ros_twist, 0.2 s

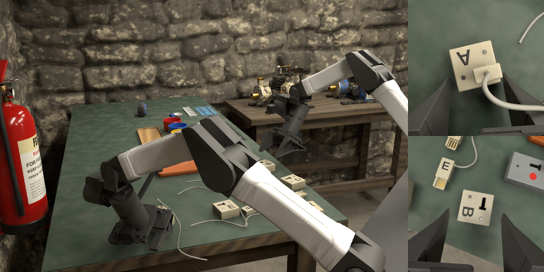R 557 -255 881, 19 52 -83, 94 -34 0, 75. L 583 255 836, 9 -45 -89, -96 -28 5, 75. Camera -67 871 1357, 59 -74 -31, -79 -62 -3

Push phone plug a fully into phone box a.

right_twist: {linear: {x: -0.007, y: -0.003, z: -0.089}, angular: {x: -0.03, y: 0.04, z: 0.03}}
right_gripper: {position: 0.074}
left_twist: {linear: {x: -0.060, y: 0.096, z: 0.019}, angular: {x: -0.03, y: 0.10, z: -0.07}}
left_gripper: {position: 0.075}
